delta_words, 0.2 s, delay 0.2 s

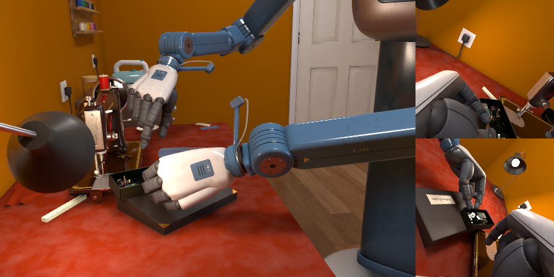R -155 284 987, -22 98 -2, -25 -8 -97, 72, tips 22 2 176, 22 128 178, 9 62 105, -14 57 94, -30 55 84. L -122 321 791, -54 44 71, 79 -1 61, 1, tips 21 -50 176, 22 -82 178, 9 -62 105, -14 -57 94, -30 -55 85. Camera 402, -1 28 96, 100 2 0

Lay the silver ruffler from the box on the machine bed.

R right 3 up 9 near 28 tipaway 2 ccw 9 tipright 1 close 24t500518500i500483500m500500499r500500500l500500500 L down 2 tipaway 0 open 1t498500501i499498500m500500499r500500499l500499500
